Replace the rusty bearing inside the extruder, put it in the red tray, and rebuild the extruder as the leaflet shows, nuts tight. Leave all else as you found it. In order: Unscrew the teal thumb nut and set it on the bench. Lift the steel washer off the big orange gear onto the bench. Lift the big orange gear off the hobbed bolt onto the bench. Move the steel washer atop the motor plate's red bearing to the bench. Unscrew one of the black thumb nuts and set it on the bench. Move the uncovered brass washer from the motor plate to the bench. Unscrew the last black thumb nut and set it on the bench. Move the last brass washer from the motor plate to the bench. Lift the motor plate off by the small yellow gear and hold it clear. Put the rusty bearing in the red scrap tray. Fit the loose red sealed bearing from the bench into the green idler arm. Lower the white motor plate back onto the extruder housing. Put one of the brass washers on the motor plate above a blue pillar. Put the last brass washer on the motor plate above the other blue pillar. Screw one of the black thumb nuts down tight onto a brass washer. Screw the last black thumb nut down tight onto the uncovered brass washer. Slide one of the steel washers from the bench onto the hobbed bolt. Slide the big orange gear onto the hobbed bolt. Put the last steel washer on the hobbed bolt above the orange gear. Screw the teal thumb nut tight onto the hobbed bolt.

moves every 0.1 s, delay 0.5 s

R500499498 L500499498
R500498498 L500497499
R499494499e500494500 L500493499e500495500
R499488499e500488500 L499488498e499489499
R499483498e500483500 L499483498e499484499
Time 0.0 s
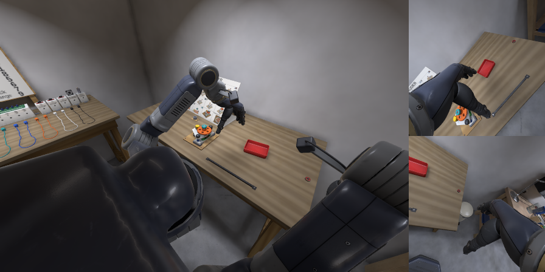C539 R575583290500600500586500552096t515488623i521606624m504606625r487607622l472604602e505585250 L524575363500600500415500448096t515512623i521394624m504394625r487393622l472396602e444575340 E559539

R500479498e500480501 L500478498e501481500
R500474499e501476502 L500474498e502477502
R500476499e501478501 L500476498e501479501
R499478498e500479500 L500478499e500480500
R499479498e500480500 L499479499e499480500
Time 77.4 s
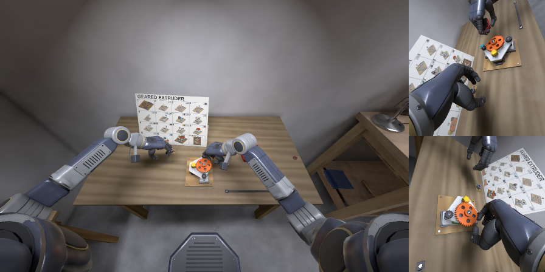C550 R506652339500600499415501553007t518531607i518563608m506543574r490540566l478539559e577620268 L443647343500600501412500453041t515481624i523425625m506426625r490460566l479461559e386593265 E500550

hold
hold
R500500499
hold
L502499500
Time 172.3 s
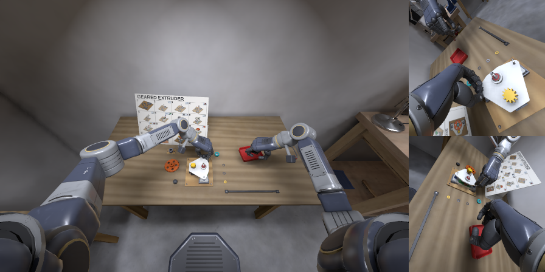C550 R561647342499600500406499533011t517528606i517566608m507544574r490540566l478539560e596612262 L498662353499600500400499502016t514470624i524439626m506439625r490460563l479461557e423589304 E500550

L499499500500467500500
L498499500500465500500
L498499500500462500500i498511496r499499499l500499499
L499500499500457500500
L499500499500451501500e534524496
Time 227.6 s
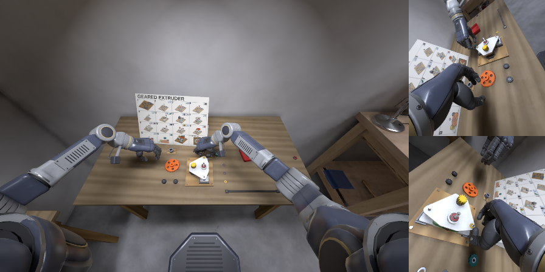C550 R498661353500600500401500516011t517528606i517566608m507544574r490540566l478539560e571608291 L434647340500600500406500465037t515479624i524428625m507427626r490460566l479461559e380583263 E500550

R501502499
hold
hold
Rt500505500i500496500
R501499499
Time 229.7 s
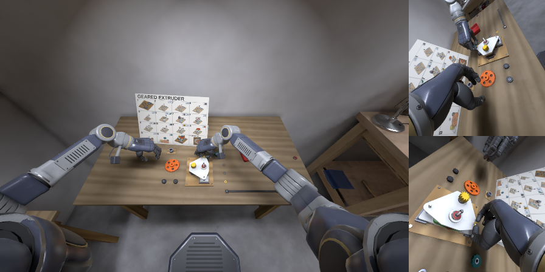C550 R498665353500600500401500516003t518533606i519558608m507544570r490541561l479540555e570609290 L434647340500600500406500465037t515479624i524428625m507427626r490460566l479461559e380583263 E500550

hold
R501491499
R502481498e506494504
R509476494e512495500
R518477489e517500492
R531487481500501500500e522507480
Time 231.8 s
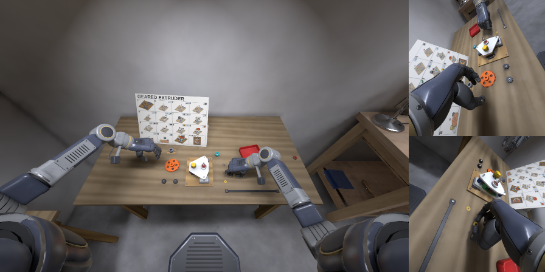C550 R537676331500600500402500518003t518533607i519558609m507545565r490543558l478541553e583621256 L434647340500600500406500465037t515479624i524428625m507427626r490460566l479461559e380583264 E500550

hold
Rt500502499i501497499
Rt500501500i500499500
Rt500499500i500501500
Rt500498500i499502500
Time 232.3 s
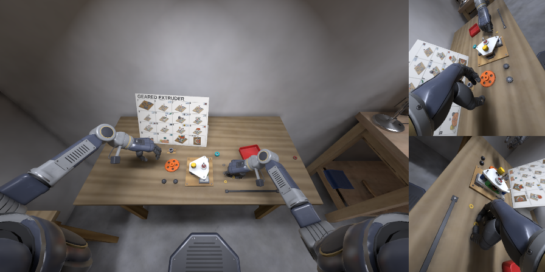C550 R537680331500600500402500518003t518533607i518558608m507544567r490541560l479540554e583622256 L434647340500600500406500465037t515479624i524428625m507427626r490460566l479461559e380583264 E500550

Rt500496500i499504500
Rt500495500i499505500
Rt500495500i499509500m500500503r500500502l500500502
Rt499497500i499508500m500500505r500498503
Rt499498500i499506500m500500505r500498503
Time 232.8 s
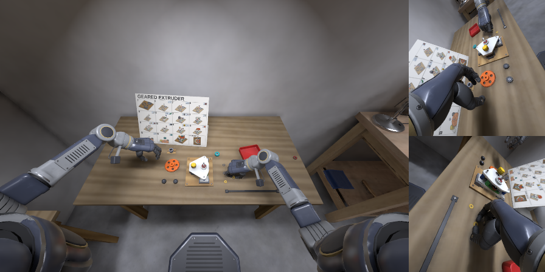C550 R537680331500600500402500518003t518533607i518558608m507544567r490541560l479540554e583622256 L434647340500600500406500465037t515479624i524428625m507427626r490460566l479461559e380583264 E500550

Rm500500504r500499503l500500502
Rt500501499i500499500r500501503l500499504
R500499500t501504499i501496499m500500499r500501500l501499501
R500498500t501505499i501495499m500500497r500500497l501500498
R501493499m500500497r500500497
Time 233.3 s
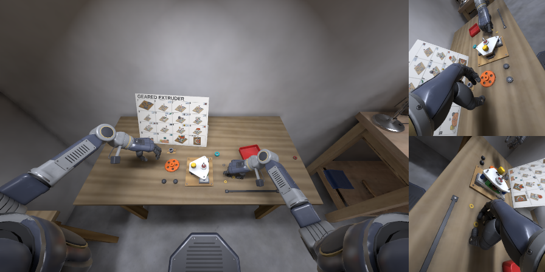C550 R537680331500600500402500518014t517526606i517567607m507544571r490540562l479540556e583622256 L434647340500600500406500465037t515479624i524428625m507427626r490460566l479461559e380583264 E500550

R501487498m500500497r500500497l500500498
R502477499t499498501i499502501m499500503r500500502l500500502
R505468501500501500500r500500502l500500502e510494503
R516466506500503500500e514491505
R526468510500505500500t500499500r500500502l500500502e516490507
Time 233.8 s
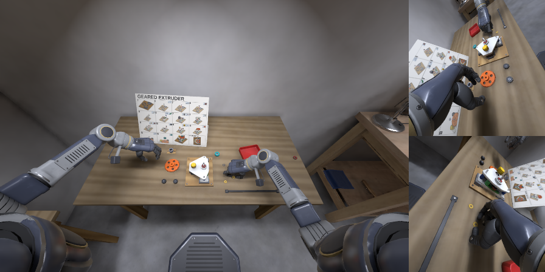C550 R537679331500600500402500518009t518530605i518564606m507544571r490540563l479539557e583622256 L434647340500600500406500465037t515479624i524428625m507427626r490460566l479461559e380583263 E500550

R532469513500506500500
R534469514500506500500
R532470513500506500500
R528474512500505500500
R521481509500504500500
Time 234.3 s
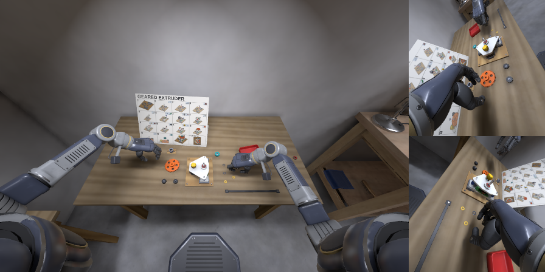C550 R542665333500600500402500521011t517529606i517566607m506543574r490540564l479540558e587620257 L434647340500600500406500465037t515479624i524428625m507427626r490460566l479461559e380583264 E500550

R513487505
R507494501500501500500
R502498500
hold
hold
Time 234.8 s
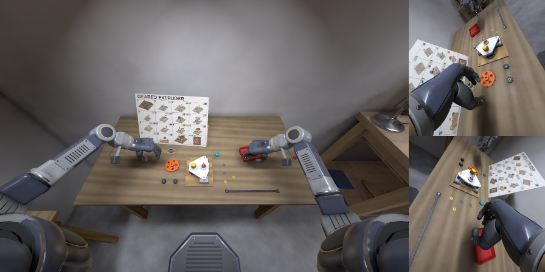C550 R559649341500600500405500532011t517528606i517566607m506543574r490540566l479539559e595613261 L434647340500600500406500465037t515479624i524428625m507427626r490460566l479461559e380583263 E500550

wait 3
R499500499
hold
R500500498
hold
hold
B504500500
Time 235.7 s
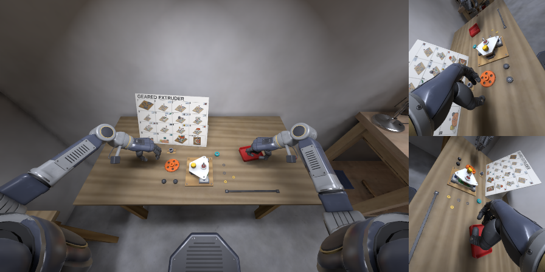C550 R561647342500600500406500533011t517528606i517566607m506543574r490540566l479539559e596611262 L434647340500600500406500465037t515479624i524428625m507427626r490460566l479461559e380583263 E500550

B514500500
R500500501 B525500500
B531500500
B528500500
B517500500
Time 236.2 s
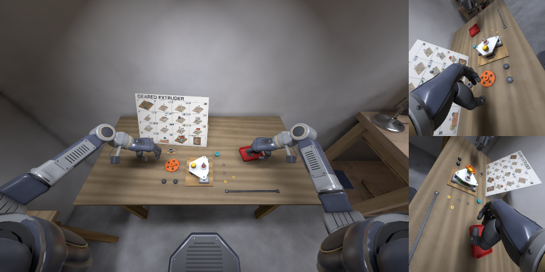C550 R561647341500600500406500533011t517528606i517566607m506543574r490540566l479539559e596612262 L434647340500600500406500465037t515479624i524428625m507427626r490460566l479461559e380583263 E500550

hold
hold
hold
hold
hold
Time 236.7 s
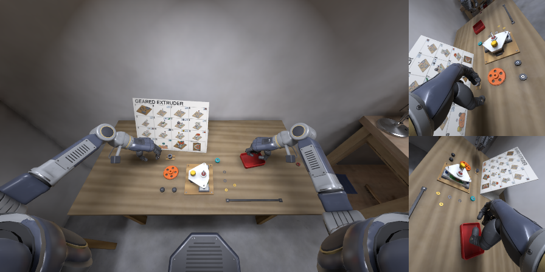C550 R561648342500600500406500533011t517528606i517566607m506543574r490540566l479539559e596611261 L434647340500600500406500465037t515479624i524428625m507427626r490460566l479461559e380583263 E500550

hold
hold
hold
hold
L501499497500499500500t500501500i500499500m500499499
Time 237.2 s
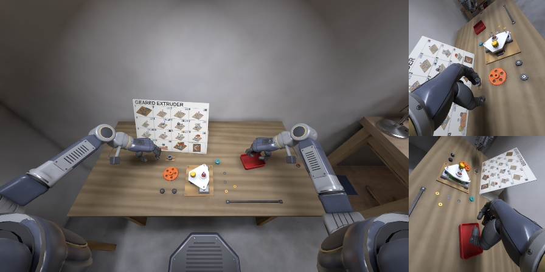C550 R561646342500600501406500533011t517528606i517566607m506543574r490540566l479539559e596612264 L434646341500600501406501465037t515479624i524428625m507427626r490460566l479461559e380583265 E500550

R500500500 L508500498500495500500
L516501496500489500500m500499500
L526501491500482501500
L535501486500476501500e498500494
L540501485500474500500e505516494
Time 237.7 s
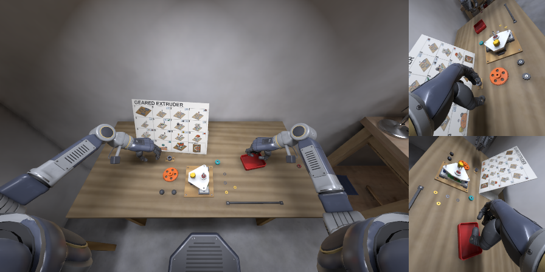C550 R561647341500600500406500533011t517528606i517566607m506543574r490540566l479539559e596612262 L434647340500600500406500465037t515479624i524428625m507427626r490460566l479461559e380583263 E500550

L540500486500473499500e515535492
L539500487500472499500e524545493
L541501488500470500500
L544501487500469501500
L545499487501467501500
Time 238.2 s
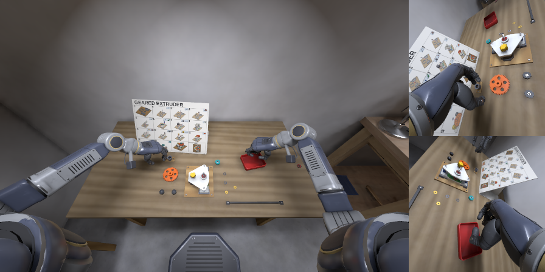C550 R561647342500600500406500533011t517528606i517566607m506543574r490540566l479539559e596611262 L444648337499600500419499442039t515480624i524427625m507426625r490460566l479461559e379583260 E500550

L542499487501469501500
L535501488500474500500
L525505490500481500500
L512511494500490501500
L502512498
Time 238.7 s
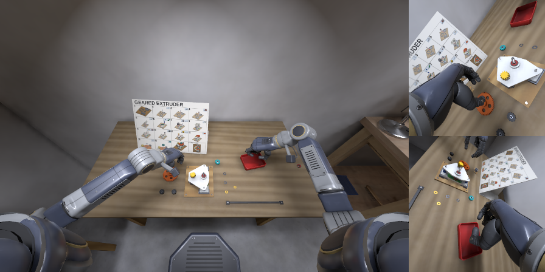C550 R561647342500600500406500533011t517528606i517566607m506543574r490540566l479539559e596611262 L468648330501600499460499408039t515480624i524427625m507426625r490460566l479461559e394606259 E500550

hold
L499501499501500500500
L499500499
hold
hold
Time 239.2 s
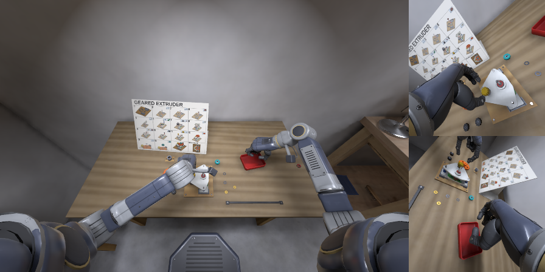C550 R561647342500600500406500533011t517528606i517566607m506543574r490540566l479539559e596611262 L484650325500600500501500400039t515480624i524427625m507426625r490460566l479461559e417621262 E500550

hold
hold
L499500499
hold
L499500499
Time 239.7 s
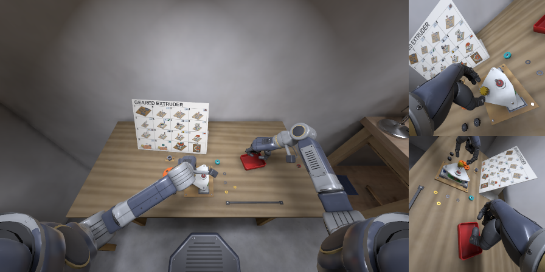C550 R561647342500600500406500533011t517528606i517566607m506543574r490540566l479539559e596611262 L484652325500600500501500400039t515480624i524427625m507426625r490460566l479461559e417621261 E500550

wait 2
L499505500
L499511500
L500514499
L499513499
L499512499500500500500
L499512499
L499509499
L500506499
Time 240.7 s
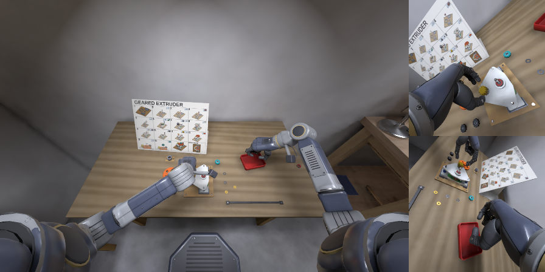C550 R561647342500600500406500533011t517528606i517566607m506543574r490540566l479539559e596611262 L484655325500600500501500400039t515480624i524427625m507426625r490460566l479461559e417621260 E500550

hold
hold
hold
Lt500496500i500504500m500505500
hold
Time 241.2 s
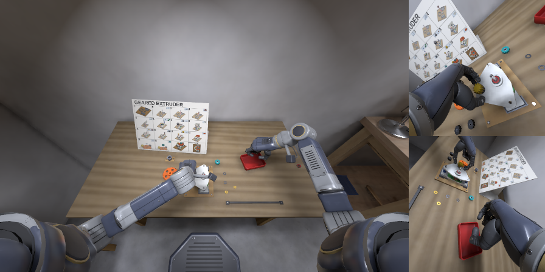C550 R561647342500600500406500533011t517528606i517566607m506543574r490540566l479539559e596611262 L484661325500600500501500400039t515480624i524427625m507426625r490460566l479461559e416622258 E500550

Lt500496500i500504500m500505500
Lt500496500i500504500m500505500
Li500504500m500505500
Lt500497500i500504500m500505500
Lt500496500i500504500m500505500
Lt500501500i500504500m500500499
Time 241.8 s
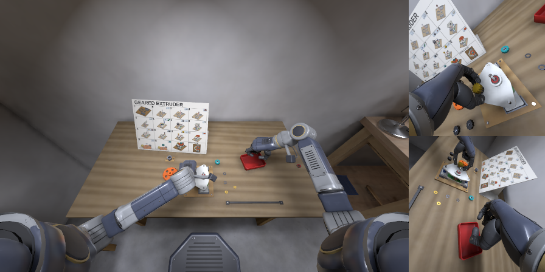C550 R561647342500600500406500533011t517528606i517566607m506543574r490540566l479539559e596611262 L484662325500600500501500400031t515476624i524430625m507430625r490460566l479461559e417622258 E500550

Lt500499500i499500500m500502499
Lt501488497i499504499m499506498r500500499l500500499
Lt502478493i499509497m499511496r500500497l500500497
Lt502475492i499511496m499512495
L499498499t502476492i498512496m500513495r500500497l501500497
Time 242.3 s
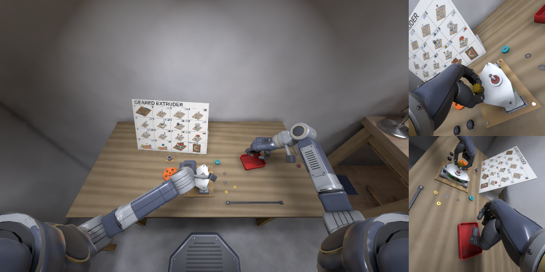C550 R561647342500600500406500533011t517528606i517566607m506543574r490540566l479539559e596611262 L484662325500600500501500400023t515474625i524436626m507435626r490460566l479461559e417622258 E500550

L499495499t502476492i498512496r500500497
L499492499t502474491i498513496m500514495l500500498
L500490499t502473490m499514494r500500497l500500498
L500490499l500500498
L500489498r499499497l500499498
L499488499e499498505
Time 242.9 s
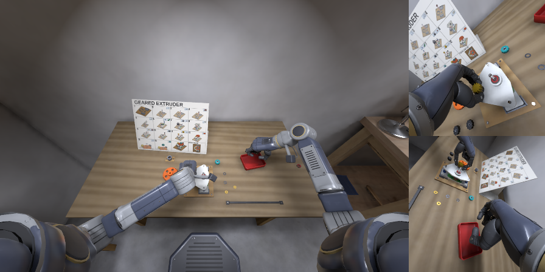C550 R561647342500600500406500533011t517528606i517566607m506543574r490540566l479539559e596611262 L484662325500600500501500400020t515471624i524436625m506437625r491460563l479460556e417622258 E500550

L499488499e499498506
L499488499r500499499l500499499
L499488499
L499488499
L500487499r500499499
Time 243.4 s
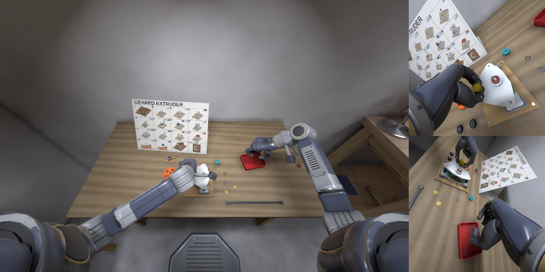C550 R561647342500600500406500533011t517528606i517566607m506543574r490540566l479539559e596611262 L484658325500600500501500400019t515471624i524436625m506437626r490460559l479460553e417622259 E500550

L500487499
L499488499
L499491498
hold
L500498499
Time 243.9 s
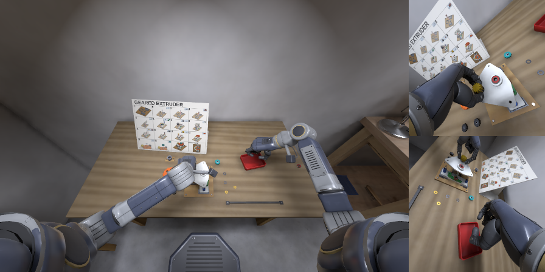C550 R561647342500600500406500533011t517528606i517566607m506543574r490540566l479539559e596611262 L484652325500600500501500400019t515471624i524436625m506437626r490459557l478459552e417621261 E500550

hold
hold
R492500497500502500500t500498500i500501500
R482501494500504500500 L498499499
R470503490500507500500 L492499499
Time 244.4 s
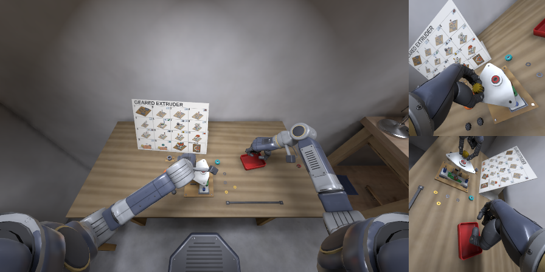C550 R561647342500600500406500533011t517528606i517566607m506543574r490540566l479539559e596611262 L484647325500600500501500400019t515471624i524436625m506437626r490458556l478459551e418621263 E500550

R459505487500510500500i500501500 L486498498
R453506486500512500500 L481498498
R451506486501513500500e476516486 L478498499e483494490
R451505486501512500500 L476499499e481492490
R451504485500512500500 L477499499i497514495r500499499e482492489
